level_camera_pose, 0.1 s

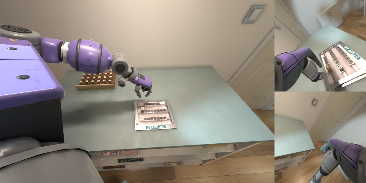R 435 210 -23, 0 100 0, 72 0 69, 96, tips 15 -12 123, 21 106 124, 4 106 125, -13 107 122. L 33 440 377, 0 100 0, -99 0 -13, 10, tips 15 -29 124, 15 -65 125, 7 -44 71, -10 -40 66. Base. Head 46 47. Camera 526, 0 74 68, 100 0 0
R609552244500600500572500569096t500500500i500500500m500500500r500500500 L508610344500600500401500487010t500500500i500500500m500500500r500500500 B500500500 E500500

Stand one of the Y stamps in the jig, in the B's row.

L498609351500600500404500471010i499500500m499500502
